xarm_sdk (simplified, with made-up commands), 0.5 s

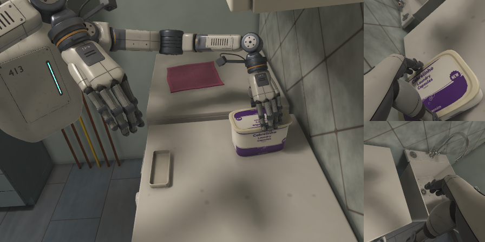R 441 37 376, 0 0 -100, 100 0 0, 96, tips 15 -12 123, 21 106 124, 4 106 125, -13 107 122, -28 104 102. L 482 468 122, 5 4 -100, -78 62 -1, 96, tips 14 15 122, 21 -109 123, 4 -109 124, -12 -108 121, -28 -103 103. Camera 876 -173 690, -61 51 -61, 70 71 -11
right.set_servo_cartesian([440.5, 37.0, 376.2, 180.0, -0.1, 89.9])
right.set_gripper_position(850)
right.move_thumb(14.9, -12.0, 123.1)
right.move_index(21.1, 105.6, 124.2)
right.move_middle(3.9, 106.3, 125.3)
right.move_ring(-12.6, 106.7, 121.6)
right.move_little(-28.2, 104.3, 102.2)
left.set_servo_cartesian([481.8, 467.7, 122.2, -179.2, 3.5, -128.2])
left.set_gripper_position(850)
left.move_thumb(14.4, 15.2, 121.8)
left.move_index(20.8, -108.6, 123.0)
left.move_middle(4.1, -108.7, 123.5)
left.move_ring(-12.4, -108.1, 121.1)
left.move_little(-27.8, -102.7, 103.1)

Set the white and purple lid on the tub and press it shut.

right.set_servo_cartesian([441.2, 37.6, 375.7, 180.1, 0.0, 89.9])
left.set_servo_cartesian([478.4, 470.8, 104.8, -179.7, 3.3, -128.3])
left.set_gripper_position(831)
left.move_thumb(15.5, -3.2, 126.4)
left.move_index(20.4, -101.4, 125.1)
left.move_middle(4.1, -106.3, 124.1)
left.move_ring(-12.4, -105.1, 122.1)
left.move_little(-27.7, -103.4, 102.6)
